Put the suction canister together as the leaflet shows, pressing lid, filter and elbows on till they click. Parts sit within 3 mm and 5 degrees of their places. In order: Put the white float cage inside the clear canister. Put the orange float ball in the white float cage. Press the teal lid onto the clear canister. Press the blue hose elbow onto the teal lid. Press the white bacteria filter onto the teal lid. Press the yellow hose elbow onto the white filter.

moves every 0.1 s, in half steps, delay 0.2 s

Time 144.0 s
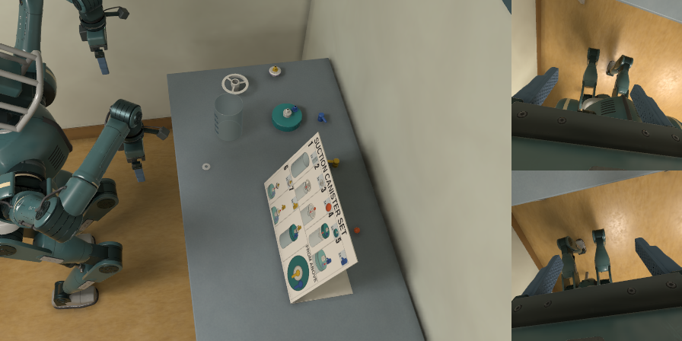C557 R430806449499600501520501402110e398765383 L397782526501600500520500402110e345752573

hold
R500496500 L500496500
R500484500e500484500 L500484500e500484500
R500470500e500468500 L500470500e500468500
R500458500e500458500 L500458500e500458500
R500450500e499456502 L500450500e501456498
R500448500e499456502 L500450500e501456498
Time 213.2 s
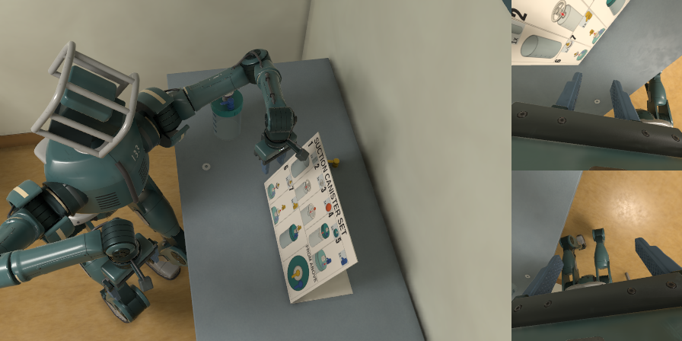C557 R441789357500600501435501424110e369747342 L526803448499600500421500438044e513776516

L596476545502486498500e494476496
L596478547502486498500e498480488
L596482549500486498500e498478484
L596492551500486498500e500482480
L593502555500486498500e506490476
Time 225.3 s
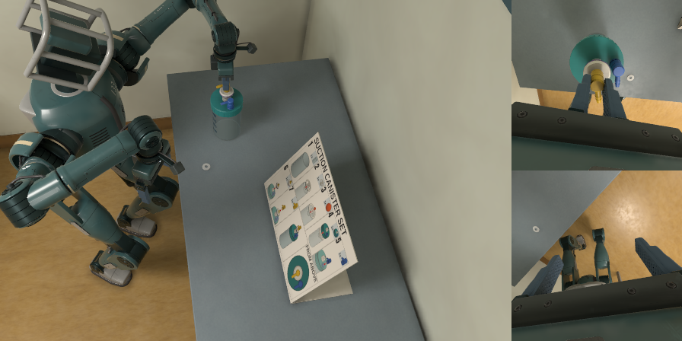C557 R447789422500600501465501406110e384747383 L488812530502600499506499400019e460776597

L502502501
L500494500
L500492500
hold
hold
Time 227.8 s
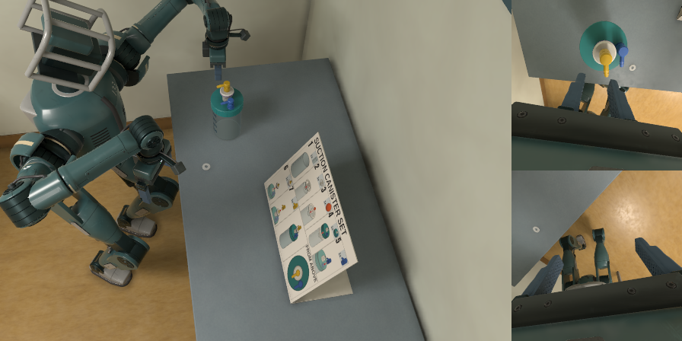C557 R447789422500600501465501406110e384747383 L480800532501600499506499400035e458773598

L463484514
L481492506
hold
hold
hold
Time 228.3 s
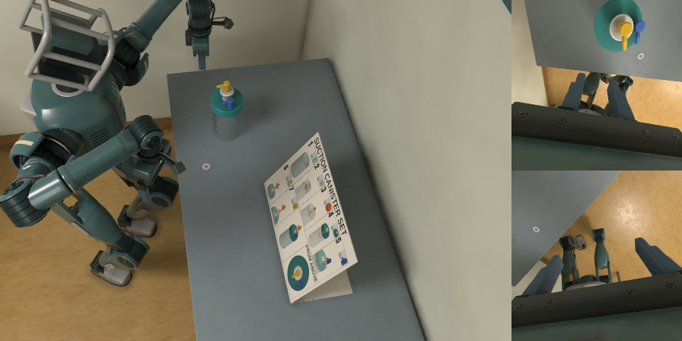C557 R447789422500600501465501406110e384747383 L470795536500600500506500400035e453772602

hold
hold
hold
hold
hold
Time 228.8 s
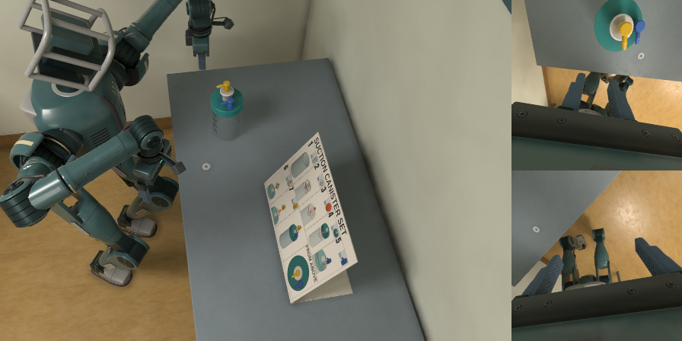C557 R447789422500600501465501406110e384747383 L470795536500600500506500400035e453772602

hold
hold
hold
hold
hold
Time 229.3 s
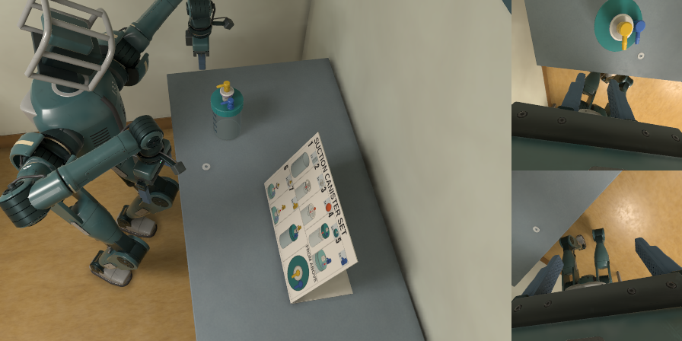C557 R447789422500600501465501406110e384747383 L470795536500600500506500400035e453772602

done
